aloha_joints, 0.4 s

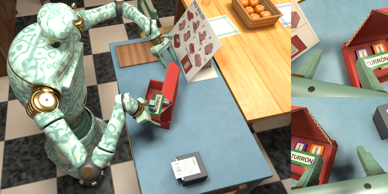R joints 66 42 -49 127 80 -110 83, 543 -158 182, 61 19 -77, 28 -96 -1, 68. L joints 84 54 -68 111 89 -74 43, 595 191 183, 53 -36 -77, -56 -83 0, 68. Torso joints 236. Base. Camera 557 -774 1213, -6 58 -82, 100 9 -1
[1.458, 0.942, -1.182, 1.933, 1.549, -1.297, 0.750, 0.62, 1.144, 0.738, -0.851, 2.210, 1.396, -1.920, 1.445, 0.62, 0.236, 0.000, 0.000, 0.000]

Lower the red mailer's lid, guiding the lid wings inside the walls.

[1.462, 0.922, -1.152, 1.742, 1.636, -1.271, 0.548, 0.62, 1.121, 0.814, -0.775, 2.108, 1.411, -1.796, 1.248, 0.62, 0.235, 0.000, 0.000, 0.000]
